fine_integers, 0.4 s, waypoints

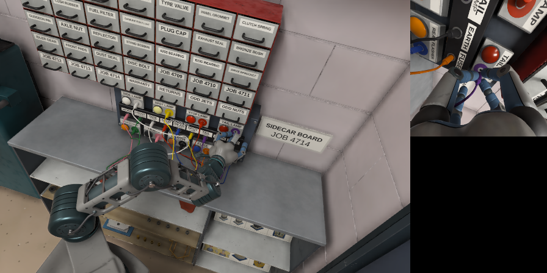R 675 -212 922, 98 -14 -10, 5 -34 94, 6, tips 0 -13 156, 20 0 158, 0 13 156, -54 0 166. Base. Camera -95 -232 1644, 70 12 -70, 31 -94 14
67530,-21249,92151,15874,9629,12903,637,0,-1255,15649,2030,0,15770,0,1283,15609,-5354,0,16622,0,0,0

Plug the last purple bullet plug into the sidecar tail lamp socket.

68244,-21209,92133,15887,9614,12901,0,0,1432,13878,1998,0,15757,0,-2772,12045,-5320,0,16621,-35,0,-1
